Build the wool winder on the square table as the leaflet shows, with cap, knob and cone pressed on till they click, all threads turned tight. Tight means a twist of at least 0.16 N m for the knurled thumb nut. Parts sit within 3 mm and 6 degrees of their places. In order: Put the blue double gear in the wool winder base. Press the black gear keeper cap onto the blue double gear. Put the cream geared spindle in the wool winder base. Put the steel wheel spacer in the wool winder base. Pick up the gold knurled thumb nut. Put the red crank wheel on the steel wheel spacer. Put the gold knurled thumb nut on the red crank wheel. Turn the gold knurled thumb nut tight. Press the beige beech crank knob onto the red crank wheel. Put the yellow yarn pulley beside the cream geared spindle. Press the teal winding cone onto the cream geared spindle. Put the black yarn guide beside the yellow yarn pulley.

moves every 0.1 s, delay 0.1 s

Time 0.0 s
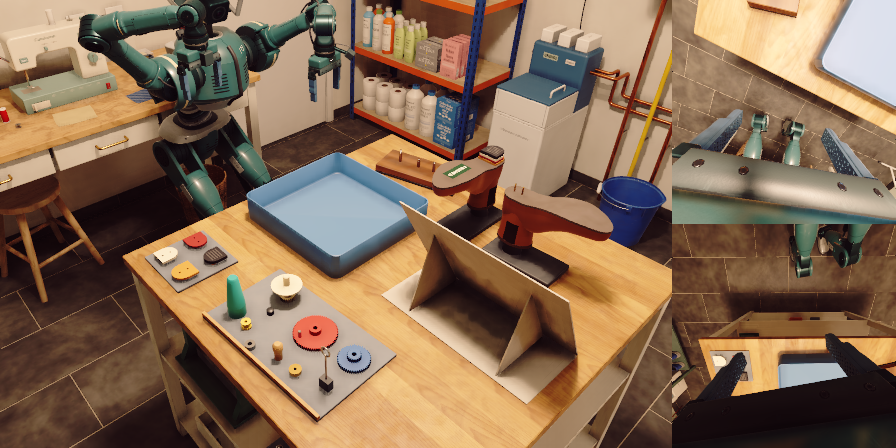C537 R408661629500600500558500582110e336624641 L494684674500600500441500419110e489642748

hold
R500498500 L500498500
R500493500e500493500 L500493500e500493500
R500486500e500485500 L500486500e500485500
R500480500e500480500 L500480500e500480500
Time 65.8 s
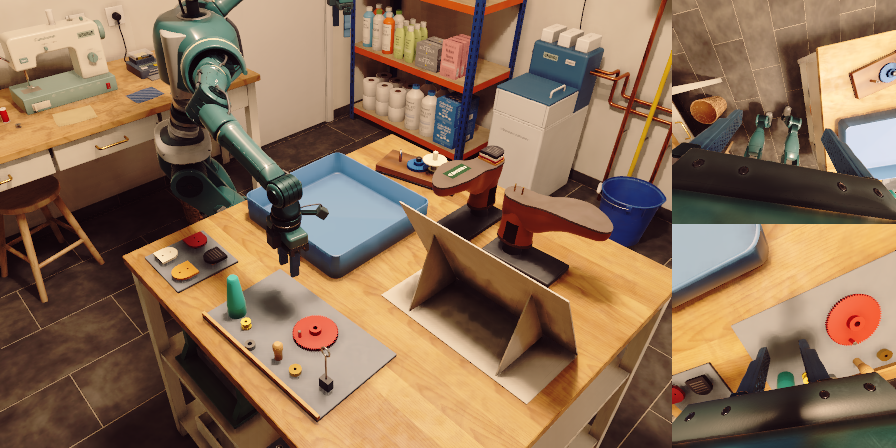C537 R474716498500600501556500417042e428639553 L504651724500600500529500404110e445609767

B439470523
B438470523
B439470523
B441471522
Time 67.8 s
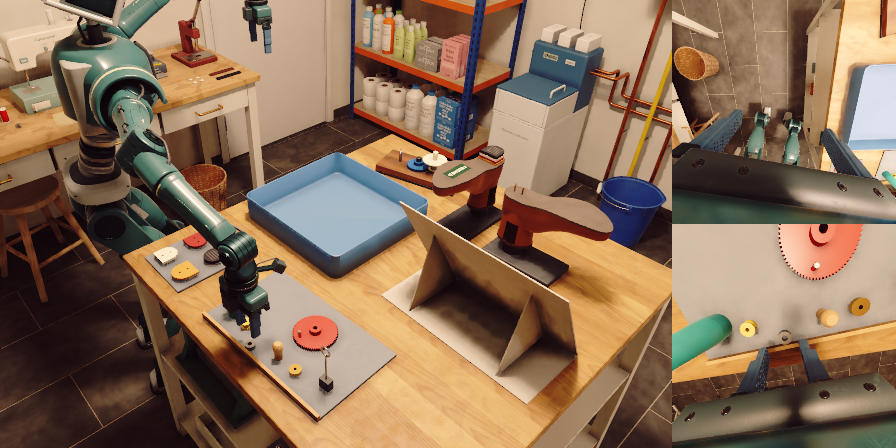C537 R455726461501600500570499428042e402643506 L444651688500600500546500411110e375609718

hold
hold
R500509500
R500518500500500501500
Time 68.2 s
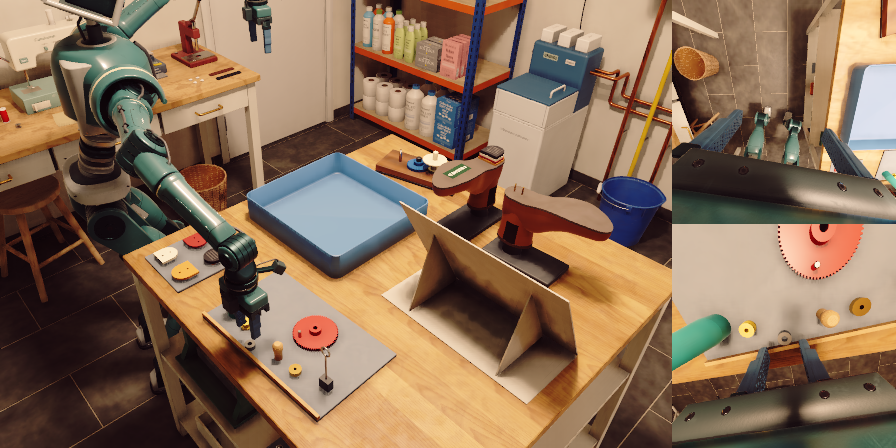C537 R455726460501600500569499428042e402643506 L444651688500600500546500411110e375609718

R500523500
R500522499
R499517499
R500512500
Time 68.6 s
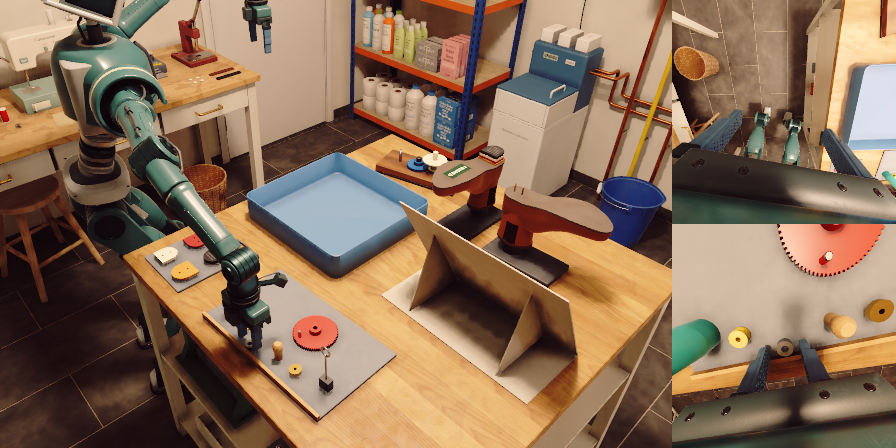C537 R455736460500600500569500428042e406647508 L444651688500600500546500411110e375609718

R500506500
hold
hold
R500500500501500500460
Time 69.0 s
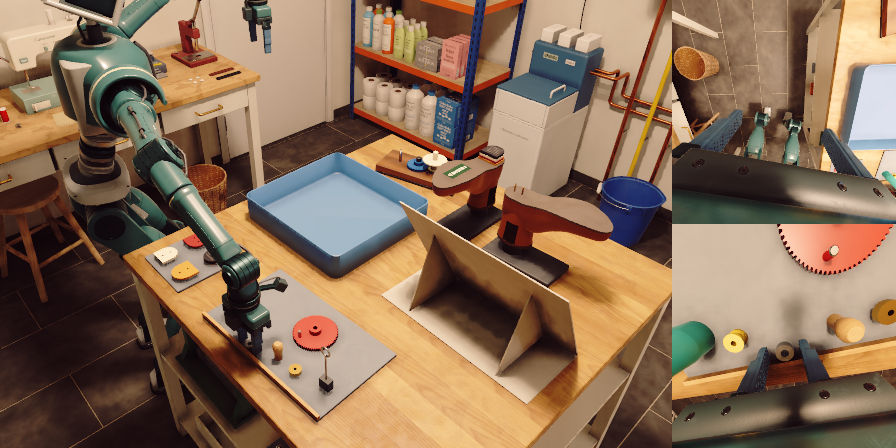C537 R455738460500600500569500428042e408649509 L444651688500600500546500411110e375609718

R500500500501500500460
R500500500500499500461
R500500500
hold
